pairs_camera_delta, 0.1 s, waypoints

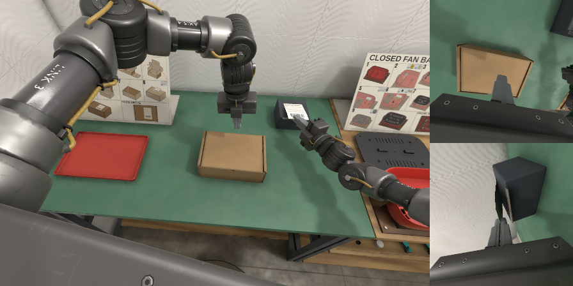R 310 -91 793, -37 -65 66, -1 72 70, 0. L 74 -60 686, 10 60 80, 99 4 -15, 0. Base. Head 14 54. Camera 691, 0 -59 -81

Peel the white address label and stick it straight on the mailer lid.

R: position x=-2 y=-16 z=-30 rotation rx=+0.0 ry=+0.5 rz=+0.5 grip=-1 | L: position x=+0 y=+0 z=+0 | head pan=-0.2 tilt=-0.7
